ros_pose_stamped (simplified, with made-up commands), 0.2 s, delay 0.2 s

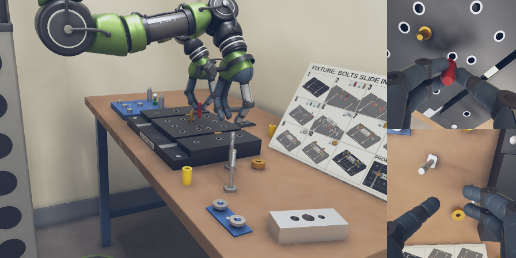R 382 -299 173, 0 0 -100, -17 99 0, 26, tips 0 -22 146, 12 21 146, -12 21 146. L 452 -25 119, -1 0 -100, 63 -77 -1, 5, tips 0 11 145, 12 -12 146, -12 -11 146. Base. Camera -80 -953 413, 46 83 -33, 88 -47 5
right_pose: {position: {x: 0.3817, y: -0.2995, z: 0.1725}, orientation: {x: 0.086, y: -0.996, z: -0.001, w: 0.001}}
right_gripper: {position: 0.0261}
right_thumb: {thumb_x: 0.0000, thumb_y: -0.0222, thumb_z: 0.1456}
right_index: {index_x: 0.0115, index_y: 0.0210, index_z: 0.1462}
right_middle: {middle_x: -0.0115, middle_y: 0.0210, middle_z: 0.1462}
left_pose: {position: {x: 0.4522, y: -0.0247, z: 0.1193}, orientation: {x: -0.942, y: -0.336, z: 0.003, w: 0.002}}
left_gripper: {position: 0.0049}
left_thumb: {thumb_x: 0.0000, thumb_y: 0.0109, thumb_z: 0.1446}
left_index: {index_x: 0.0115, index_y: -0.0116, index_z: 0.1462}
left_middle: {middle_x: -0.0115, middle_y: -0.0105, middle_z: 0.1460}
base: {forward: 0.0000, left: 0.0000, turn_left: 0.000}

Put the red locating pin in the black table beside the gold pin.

right_pose: {position: {x: 0.3815, y: -0.2993, z: 0.1726}, orientation: {x: 0.086, y: -0.996, z: 0.000, w: 0.001}}
right_gripper: {position: 0.0267}
right_thumb: {thumb_x: 0.0000, thumb_y: -0.0224, thumb_z: 0.1457}
right_index: {index_x: 0.0115, index_y: 0.0214, index_z: 0.1463}
right_middle: {middle_x: -0.0115, middle_y: 0.0214, middle_z: 0.1463}
left_pose: {position: {x: 0.4530, y: -0.0307, z: 0.1016}, orientation: {x: -0.942, y: -0.336, z: 0.003, w: -0.002}}
left_gripper: {position: 0.0000}
left_thumb: {thumb_x: 0.0000, thumb_y: 0.0029, thumb_z: 0.1414}
left_index: {index_x: 0.0115, index_y: -0.0039, index_z: 0.1432}
left_middle: {middle_x: -0.0115, middle_y: -0.0043, middle_z: 0.1437}
